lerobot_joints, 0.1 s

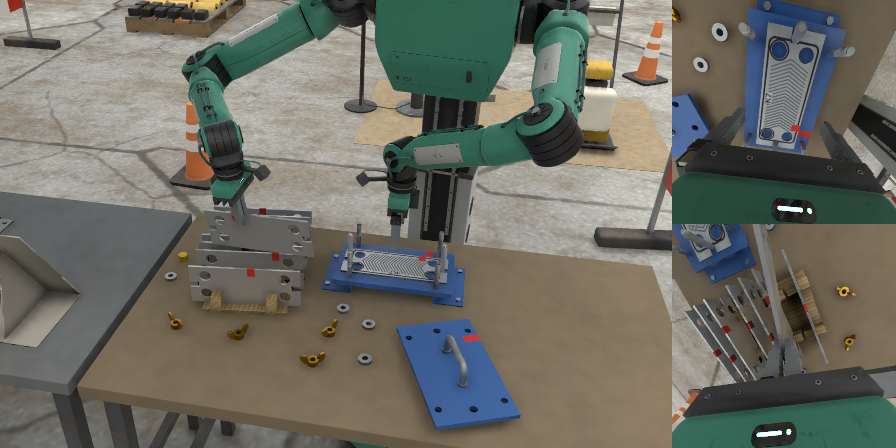R joints 37 56 -49 102 71 -92 -54, 511 -354 1070, -12 9 -99, 99 1 -12, 4. L joints 76 6 -123 113 61 -66 36, 322 -32 993, 0 0 -100, -99 -15 0, 110. Torso joints 909. Base. Camera 1679 280 1879, -80 -28 -53, -34 94 1
{"right_j1.pos": 37.4, "right_j2.pos": 56.1, "right_j3.pos": -49.3, "right_j4.pos": 102.4, "right_j5.pos": 71.0, "right_j6.pos": -92.2, "right_j7.pos": -54.1, "right_grip.pos": 4, "left_j1.pos": 76.0, "left_j2.pos": 6.0, "left_j3.pos": -122.6, "left_j4.pos": 113.0, "left_j5.pos": 61.3, "left_j6.pos": -66.0, "left_j7.pos": 36.2, "left_grip.pos": 100, "t1.pos": 909.2, "forward.pos": 0.0, "left.pos": 0.0, "turn_left.pos": 0.0}

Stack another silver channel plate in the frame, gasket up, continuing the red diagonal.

{"right_j1.pos": 34.8, "right_j2.pos": 54.4, "right_j3.pos": -45.8, "right_j4.pos": 101.8, "right_j5.pos": 80.2, "right_j6.pos": -94.5, "right_j7.pos": -36.2, "right_grip.pos": 0, "left_j1.pos": 75.3, "left_j2.pos": 7.9, "left_j3.pos": -120.3, "left_j4.pos": 112.8, "left_j5.pos": 62.1, "left_j6.pos": -64.6, "left_j7.pos": 38.6, "left_grip.pos": 100, "t1.pos": 909.3, "forward.pos": -0.1, "left.pos": -0.2, "turn_left.pos": 0.0}
